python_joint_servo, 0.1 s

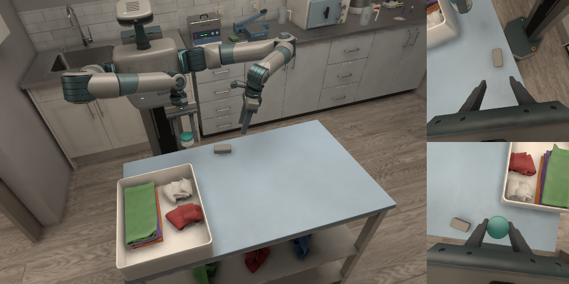R joints 112 2 -99 116 -86 79 -67, 454 96 1002, 24 0 -97, 0 -100 0, 55. L joints 109 75 -101 125 109 -85 -54, 440 354 992, -5 -24 -97, -97 23 -1, 67. Torso joints 666. Base. Camera 1361 31 1761, -74 15 -66, 26 96 -7
right.servo_j([1.962, 0.041, -1.725, 2.031, -1.504, 1.370, -1.168])
right.gripper.move(0.055)
left.servo_j([1.901, 1.312, -1.761, 2.176, 1.904, -1.482, -0.946])
left.gripper.move(0.067)
torso.move(0.666)
base.move(0.000, 0.000, 0.000)

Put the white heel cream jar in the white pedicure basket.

right.servo_j([1.958, 0.142, -1.736, 1.980, -1.502, 1.386, -1.322])
right.gripper.move(0.053)
left.servo_j([1.886, 1.300, -1.764, 2.202, 1.892, -1.457, -0.922])
